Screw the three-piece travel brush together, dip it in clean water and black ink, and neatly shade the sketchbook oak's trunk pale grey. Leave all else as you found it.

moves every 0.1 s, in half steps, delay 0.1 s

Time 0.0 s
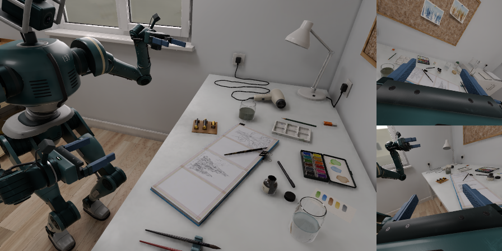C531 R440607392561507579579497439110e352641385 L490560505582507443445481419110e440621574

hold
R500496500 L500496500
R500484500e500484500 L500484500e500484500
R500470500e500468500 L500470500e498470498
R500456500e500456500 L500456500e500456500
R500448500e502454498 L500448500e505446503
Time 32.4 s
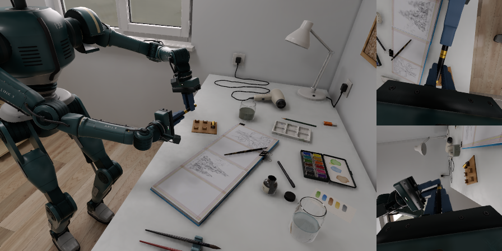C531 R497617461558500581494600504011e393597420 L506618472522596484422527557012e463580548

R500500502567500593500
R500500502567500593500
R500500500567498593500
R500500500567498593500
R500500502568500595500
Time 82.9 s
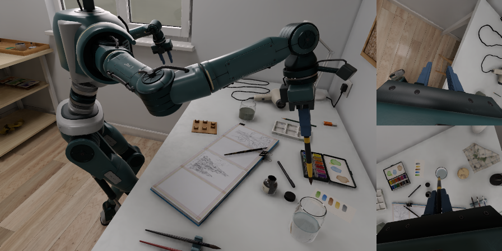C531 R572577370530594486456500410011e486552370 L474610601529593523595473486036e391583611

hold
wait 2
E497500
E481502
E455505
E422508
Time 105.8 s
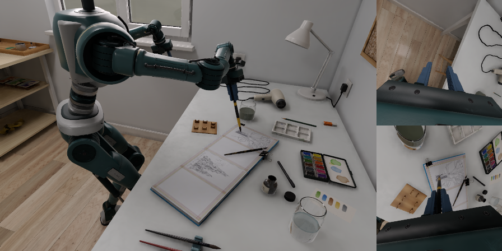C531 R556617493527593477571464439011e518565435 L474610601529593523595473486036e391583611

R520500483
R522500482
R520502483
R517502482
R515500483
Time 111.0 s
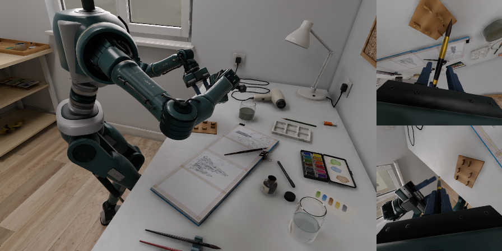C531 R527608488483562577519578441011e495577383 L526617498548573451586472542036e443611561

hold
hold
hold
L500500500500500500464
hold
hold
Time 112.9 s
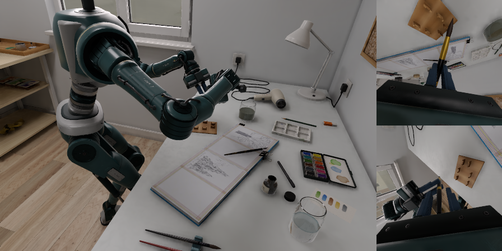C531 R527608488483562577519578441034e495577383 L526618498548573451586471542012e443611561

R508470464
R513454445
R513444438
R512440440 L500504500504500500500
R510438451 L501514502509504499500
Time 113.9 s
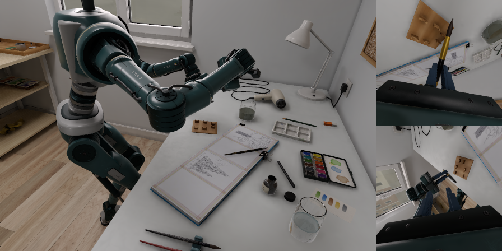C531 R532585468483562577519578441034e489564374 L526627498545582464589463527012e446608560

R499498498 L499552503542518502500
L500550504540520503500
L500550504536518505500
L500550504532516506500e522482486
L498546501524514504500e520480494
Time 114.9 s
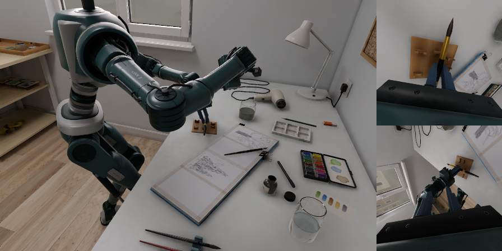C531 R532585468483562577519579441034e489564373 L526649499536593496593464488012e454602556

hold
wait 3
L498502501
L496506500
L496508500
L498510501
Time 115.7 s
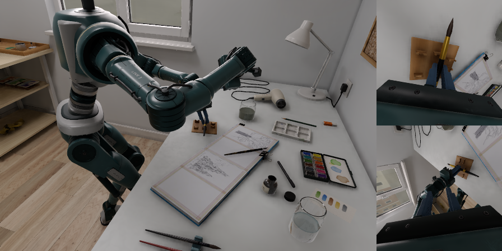C531 R532585468483562577519579441034e489564373 L525650499536593495593464489012e454602556

L500508500
L500508500
L500506500
L500506500
L500504500
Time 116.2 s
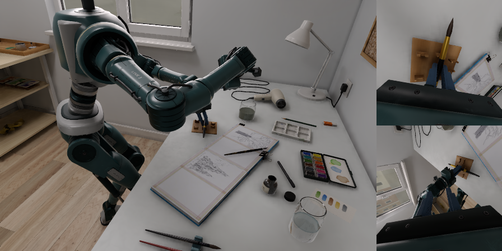C531 R532585468483562577519579441034e489564373 L525652499536593495593464489012e453603556

L500504500
L500506500
L500500500
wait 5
L500500500500500500514
hold
hold
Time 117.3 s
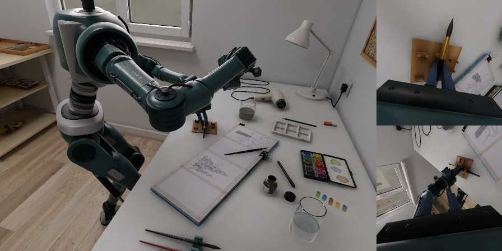C531 R532585468483562577519579441034e489564373 L525652499536593495593464489020e453603556

hold
L498498501
L498494501
L496484500
L493470500497498499500
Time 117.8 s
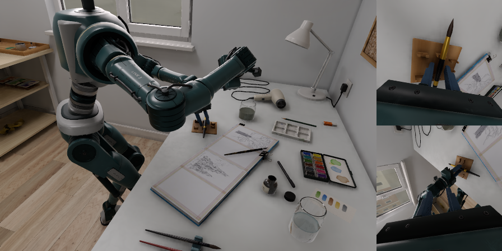C531 R532585468483562577519579441034e489564373 L525651499536593495593464489026e453603556

L489454502492496498500
L490438504483492496500
L490424504476488496500
L490414506471484495500
L487408510467482497500
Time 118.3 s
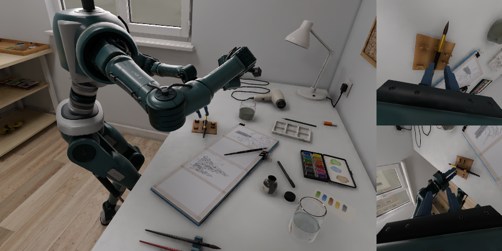C531 R532585468483562577519579441034e489564373 L523636500539591485592461500026e451603563

L486408516467482497500
L487412517468484499500
L487424517473488498500
L488438515480490498500
L490458511487494501500
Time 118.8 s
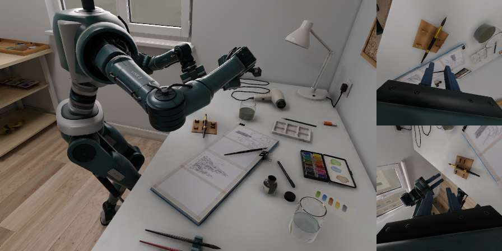C531 R532585468483562577519579441034e489564373 L519614504545583467589462524026e447603569

L494478506491496501500
L499492503
L500498500500500500500
hold
hold
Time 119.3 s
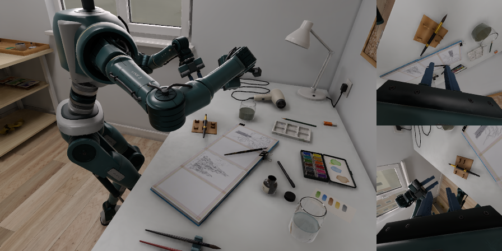C531 R532585468483562577519579441034e489564373 L518609505545582464589463528026e447603570

hold
hold
hold
hold
hold
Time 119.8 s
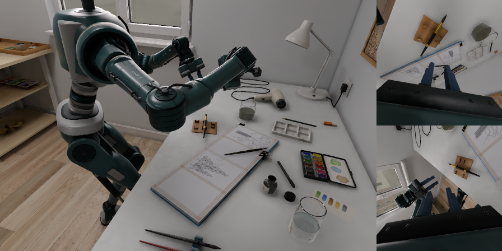C531 R532585468483562577519579441034e489564373 L518609505545582464589463528026e447603570

hold
hold
hold
hold
hold
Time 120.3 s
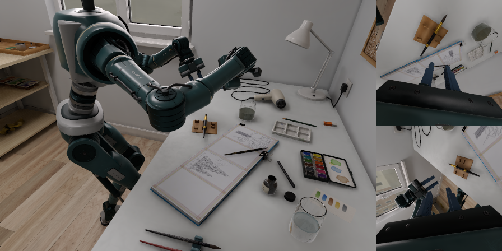C531 R532585468483562577519579441034e489564373 L518609505545582464589463528026e447603570

done
